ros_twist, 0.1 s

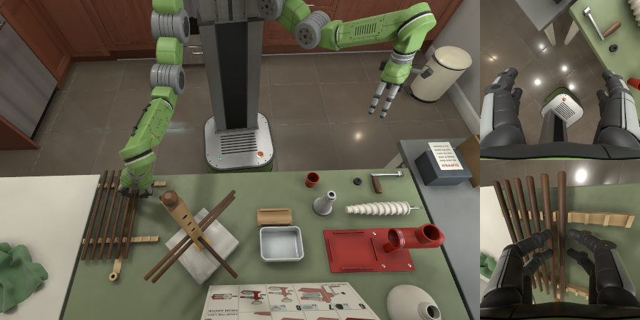R 565 -402 49, -3 -37 -93, 7 92 -38, 22, tips 19 -19 147, 18 19 146, -18 19 147, -18 -19 146. L 402 488 210, 15 13 -98, 71 -71 2, 126, tips 18 74 147, 18 -74 147, -18 -74 147, -18 74 147. Base. Camera 953 -60 854, -50 4 -86, 11 99 -2

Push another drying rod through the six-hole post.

right_twist: {linear: {x: 0.002, y: 0.000, z: -0.066}, angular: {x: 0.00, y: 0.00, z: 0.00}}
right_gripper: {position: 0.022}
right_thumb: {thumb_x: 0.000, thumb_y: 0.000, thumb_z: 0.000}
right_index: {index_x: 0.000, index_y: 0.000, index_z: 0.000}
right_middle: {middle_x: 0.000, middle_y: 0.000, middle_z: 0.000}
right_ring: {ring_x: 0.000, ring_y: 0.000, ring_z: 0.000}
left_twist: {linear: {x: 0.000, y: 0.000, z: 0.000}, angular: {x: 0.00, y: 0.00, z: 0.00}}
left_gripper: {position: 0.126}
left_thumb: {thumb_x: 0.000, thumb_y: 0.000, thumb_z: 0.000}
left_index: {index_x: 0.000, index_y: 0.000, index_z: 0.000}
left_middle: {middle_x: 0.000, middle_y: 0.000, middle_z: 0.000}
left_ring: {ring_x: 0.000, ring_y: 0.000, ring_z: 0.000}
cmd_vel: {linear: {x: 0.000, y: 0.000}, angular: {z: 0.00}}
